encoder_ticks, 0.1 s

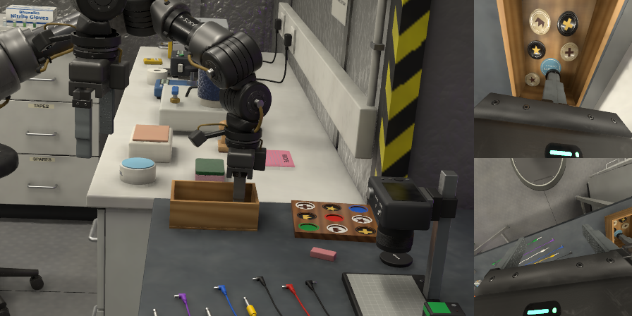R joints 154 -8 -116 98 -38 57 -151, 382 60 231, 0 0 -100, 0 100 0, 110. L joints -60 145 47 89 -66 25 143, 573 358 25, 0 0 -100, -5 100 0, 0. Torso joints 641. Camera 679 -1018 576, -8 95 -31, 99 10 6
3796,1955,727,3165,1611,2691,328,110,1370,3701,2584,3062,1297,2332,3678,0,641

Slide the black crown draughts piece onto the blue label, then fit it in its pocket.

3795,1955,727,3165,1611,2691,328,110,1367,3701,2584,3063,1299,2329,3680,0,641
